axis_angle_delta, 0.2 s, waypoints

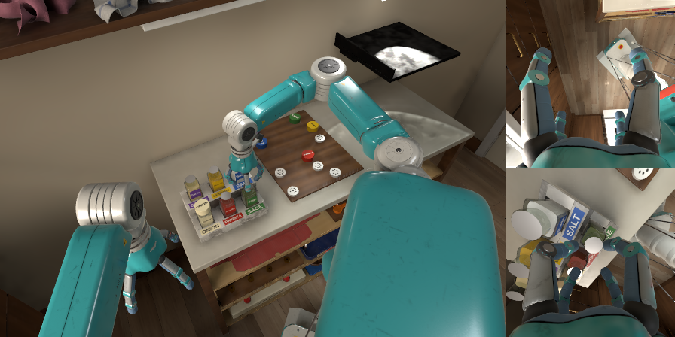R 436 -269 909, 1 -1 -100, -55 84 -1, 51, tips 0 -32 123, 33 0 123, 0 32 123, -32 0 123. L 445 126 1088, 0 0 -100, 0 -100 0, 126, tips 0 73 123, 73 0 123, 0 -73 123, -73 0 123. Base. Camera 153 285 1659, 28 -60 -75, -93 -36 -5

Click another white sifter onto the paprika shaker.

right position: -4.6 -4.9 -1.1; rotation: 0.01 0.04 1.00 17.0; thumb: 0.0 0.0 0.0; index: 0.1 0.0 0.0; middle: 0.0 0.1 0.0; ring: 0.0 0.0 0.0
left position: 0.0 0.0 0.0; rotation: 0.32 -0.95 0.03 0.1
base: 0.0 0.0 0.0
